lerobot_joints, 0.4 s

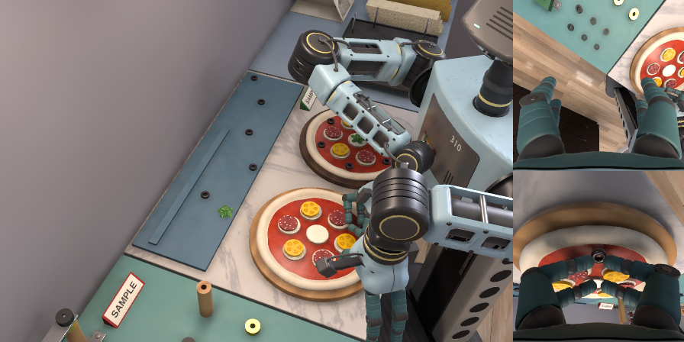R joints 104 5 -99 128 75 -89 34, 303 38 33, 42 1 -91, -2 100 0, 9, tips 19 -12 109, 19 13 109, -19 10 108, -19 -10 108. L joints -10 135 28 96 -44 95 -66, 417 318 266, 0 0 -100, 0 -100 0, 112, tips 19 66 131, 19 -66 131, -19 -66 131, -19 66 131. Torso joints 617. Base. Camera 676 659 964, -16 -66 -73, -98 22 2
{"right_j1.pos": 104.0, "right_j2.pos": 4.7, "right_j3.pos": -98.9, "right_j4.pos": 128.3, "right_j5.pos": 75.0, "right_j6.pos": -88.9, "right_j7.pos": 33.5, "right_grip.pos": 8, "right_thumb_x.pos": 18.6, "right_thumb_y.pos": -12.2, "right_thumb_z.pos": 109.2, "right_index_x.pos": 18.6, "right_index_y.pos": 13.2, "right_index_z.pos": 109.0, "right_middle_x.pos": -18.6, "right_middle_y.pos": 10.2, "right_middle_z.pos": 107.7, "right_ring_x.pos": -18.6, "right_ring_y.pos": -10.0, "right_ring_z.pos": 108.1, "left_j1.pos": -10.4, "left_j2.pos": 135.2, "left_j3.pos": 27.7, "left_j4.pos": 96.0, "left_j5.pos": -44.5, "left_j6.pos": 95.1, "left_j7.pos": -66.2, "left_grip.pos": 100, "left_thumb_x.pos": 18.6, "left_thumb_y.pos": 66.1, "left_thumb_z.pos": 131.0, "left_index_x.pos": 18.6, "left_index_y.pos": -66.1, "left_index_z.pos": 131.0, "left_middle_x.pos": -18.6, "left_middle_y.pos": -66.1, "left_middle_z.pos": 131.0, "left_ring_x.pos": -18.6, "left_ring_y.pos": 66.1, "left_ring_z.pos": 131.0, "t1.pos": 616.9, "forward.pos": 0.0, "left.pos": 0.0, "turn_left.pos": 0.0}

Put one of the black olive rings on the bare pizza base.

{"right_j1.pos": 104.0, "right_j2.pos": 4.9, "right_j3.pos": -98.8, "right_j4.pos": 128.2, "right_j5.pos": 75.1, "right_j6.pos": -88.8, "right_j7.pos": 33.2, "right_grip.pos": 6, "right_thumb_x.pos": 18.6, "right_thumb_y.pos": -10.6, "right_thumb_z.pos": 108.4, "right_index_x.pos": 18.6, "right_index_y.pos": 12.2, "right_index_z.pos": 109.0, "right_middle_x.pos": -18.6, "right_middle_y.pos": 10.1, "right_middle_z.pos": 107.8, "right_ring_x.pos": -18.6, "right_ring_y.pos": -9.8, "right_ring_z.pos": 108.1, "left_j1.pos": -10.3, "left_j2.pos": 135.1, "left_j3.pos": 27.6, "left_j4.pos": 96.1, "left_j5.pos": -44.5, "left_j6.pos": 95.1, "left_j7.pos": -66.2, "left_grip.pos": 100, "left_thumb_x.pos": 18.6, "left_thumb_y.pos": 66.1, "left_thumb_z.pos": 131.0, "left_index_x.pos": 18.6, "left_index_y.pos": -66.1, "left_index_z.pos": 131.0, "left_middle_x.pos": -18.6, "left_middle_y.pos": -66.1, "left_middle_z.pos": 131.0, "left_ring_x.pos": -18.6, "left_ring_y.pos": 66.1, "left_ring_z.pos": 131.0, "t1.pos": 617.0, "forward.pos": 0.0, "left.pos": 0.1, "turn_left.pos": 0.0}
